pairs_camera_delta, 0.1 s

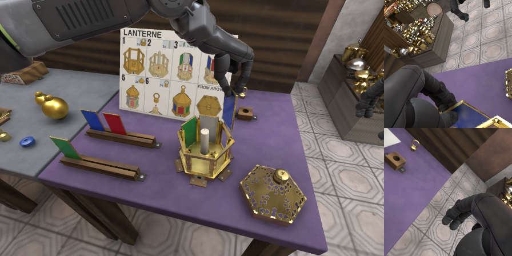R 362 -12 356, 3 72 70, 10 -69 71, 48, tips 15 15 125, 23 78 126, 6 79 126, -10 40 66, -21 39 60. L 86 -82 398, 10 70 71, -95 27 -13, 0, tips 15 -41 124, 23 -53 125, 7 -53 125, -10 -43 55, -22 -42 51. Base. Head 6 32. Camera 453, -3 -72 -70

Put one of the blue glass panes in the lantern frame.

R: position x=+0 y=+0 z=+0 grip=+1 thumb thumb_x=+0 thumb_y=+0 thumb_z=+0 index index_x=+0 index_y=+0 index_z=+0 middle middle_x=+0 middle_y=+0 middle_z=+0 ring ring_x=+0 ring_y=+0 ring_z=+0 little little_x=+0 little_y=-1 little_z=-1 | L: position x=+0 y=+2 z=+2 rotation rx=+0.0 ry=+0.0 rz=+0.4 grip=+1 thumb thumb_x=+5 thumb_y=-38 thumb_z=-23 index index_x=-5 index_y=+22 index_z=-12 middle middle_x=-2 middle_y=+19 middle_z=-12 ring ring_x=+0 ring_y=+0 ring_z=+0 little little_x=+0 little_y=+0 little_z=+0 | base forward=+0 left=+0 turn_left=+0.0 | head pan=+0.1 tilt=+0.1
